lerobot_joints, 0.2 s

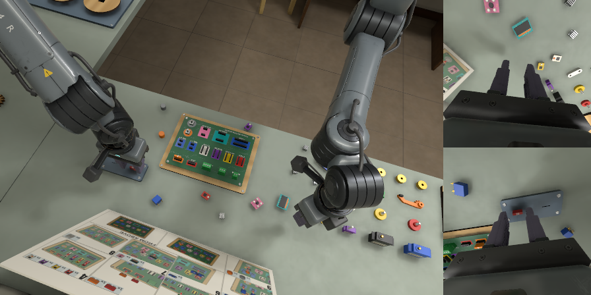R joints 64 29 -119 85 -46 -19 -36, 383 -184 40, 0 0 -100, 1 -100 0, 33. L joints -6 1 -6 97 29 -91 20, 387 250 90, 0 0 -100, -69 73 0, 30. Torso joints 625. Base. Camera 595 62 703, -45 -6 -89, -29 95 8
{"right_j1.pos": 64.3, "right_j2.pos": 28.7, "right_j3.pos": -119.4, "right_j4.pos": 84.8, "right_j5.pos": -46.2, "right_j6.pos": -18.9, "right_j7.pos": -35.9, "right_grip.pos": 35, "left_j1.pos": -6.2, "left_j2.pos": 0.8, "left_j3.pos": -5.8, "left_j4.pos": 96.7, "left_j5.pos": 29.2, "left_j6.pos": -90.5, "left_j7.pos": 20.1, "left_grip.pos": 32, "t1.pos": 624.7, "forward.pos": 0.0, "left.pos": 0.0, "turn_left.pos": 0.0}

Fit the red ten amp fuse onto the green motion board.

{"right_j1.pos": 64.3, "right_j2.pos": 28.6, "right_j3.pos": -119.4, "right_j4.pos": 84.8, "right_j5.pos": -46.2, "right_j6.pos": -18.9, "right_j7.pos": -35.9, "right_grip.pos": 35, "left_j1.pos": -7.9, "left_j2.pos": -2.6, "left_j3.pos": 2.9, "left_j4.pos": 94.0, "left_j5.pos": 28.2, "left_j6.pos": -85.5, "left_j7.pos": 17.1, "left_grip.pos": 32, "t1.pos": 624.7, "forward.pos": -0.1, "left.pos": 0.2, "turn_left.pos": 0.0}
